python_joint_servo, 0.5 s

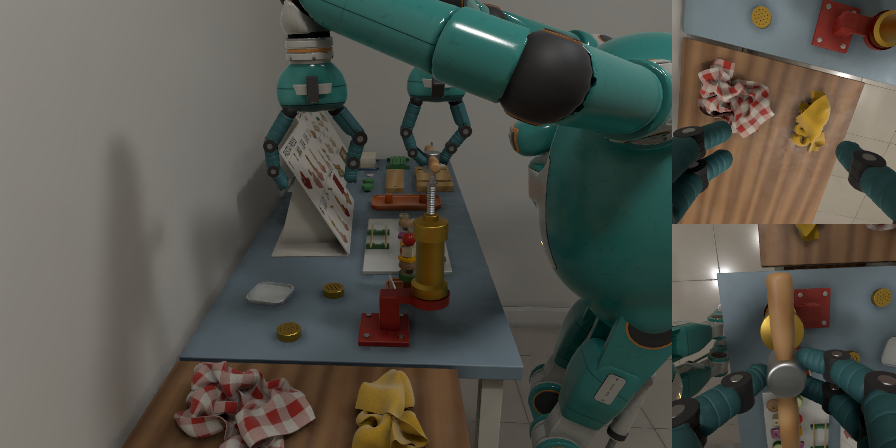R joints 125 -8 -63 50 100 -99 75, 319 262 331, 3 1 -100, 98 20 3, 18, tips 0 -18 144, 12 17 146, -12 16 146. L joints 82 86 -50 83 -82 109 -139, 451 453 347, 0 0 -100, -93 -36 0, 75, tips 0 47 145, 12 -46 146, -12 -46 146. Torso joints 484. Base. Camera 211 1127 544, 28 -89 -35, -96 -29 -4
right.servo_j([2.173, -0.135, -1.098, 0.876, 1.751, -1.724, 1.301])
right.gripper.move(0.018)
right.move_thumb(0.000, -0.018, 0.144)
right.move_index(0.012, 0.017, 0.146)
right.move_middle(-0.012, 0.016, 0.146)
left.servo_j([1.431, 1.497, -0.877, 1.448, -1.431, 1.909, -2.433])
left.gripper.move(0.075)
left.move_thumb(0.000, 0.047, 0.145)
left.move_index(0.012, -0.046, 0.146)
left.move_middle(-0.012, -0.046, 0.146)
torso.move(0.484)
base.move(0.000, 0.000, 0.000)

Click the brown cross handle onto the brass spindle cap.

right.servo_j([2.149, -0.131, -1.146, 0.913, 1.763, -1.679, 1.317])
right.gripper.move(0.003)
right.move_thumb(0.000, 0.004, 0.134)
right.move_index(0.012, -0.002, 0.138)
right.move_middle(-0.012, -0.002, 0.139)
left.gripper.move(0.076)
left.move_index(0.012, -0.047, 0.146)
